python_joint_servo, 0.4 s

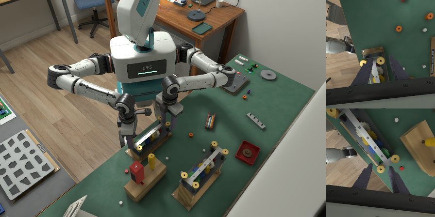R joints 123 31 -113 95 118 -84 160, 464 -144 110, 0 0 -100, 97 -24 0, 52. L joints 100 21 -80 100 -78 102 -159, 406 47 111, 0 0 -100, 87 50 0, 52. Torso joints 222. Base. Camera 1070 -160 1029, -63 17 -76, 24 97 2
right.servo_j([2.150, 0.537, -1.971, 1.652, 2.055, -1.467, 2.799])
right.gripper.move(0.052)
left.servo_j([1.749, 0.365, -1.390, 1.739, -1.358, 1.778, -2.775])
left.gripper.move(0.052)
torso.move(0.222)
base.move(0.000, 0.000, 0.000)

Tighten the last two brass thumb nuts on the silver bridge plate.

right.servo_j([2.174, 0.544, -1.942, 1.629, 2.075, -1.521, 2.741])
left.servo_j([1.782, 0.359, -1.366, 1.725, -1.322, 1.809, -2.752])
